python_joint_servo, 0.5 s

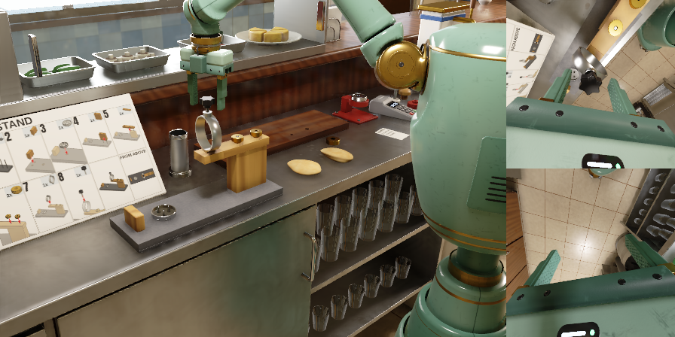R joints 4 137 5 126 154 -78 63, 335 -339 1183, 0 0 -100, 22 98 0, 110. L joints 167 35 66 95 13 75 -167, -46 664 1179, 0 1 -100, -28 -96 -1, 62. Torso joints 380. Base. Camera -1147 356 1557, 89 16 -43, 18 -98 1
right.servo_j([0.062, 2.394, 0.080, 2.191, 2.691, -1.364, 1.107])
right.gripper.move(0.110)
left.servo_j([2.921, 0.617, 1.144, 1.652, 0.235, 1.308, -2.914])
left.gripper.move(0.062)
torso.move(0.380)
base.move(0.000, 0.000, 0.000)

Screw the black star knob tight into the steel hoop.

right.servo_j([0.063, 2.394, 0.079, 2.192, 2.691, -1.364, 1.107])
left.servo_j([2.695, 0.709, 1.081, 1.647, 0.415, 1.497, -2.342])
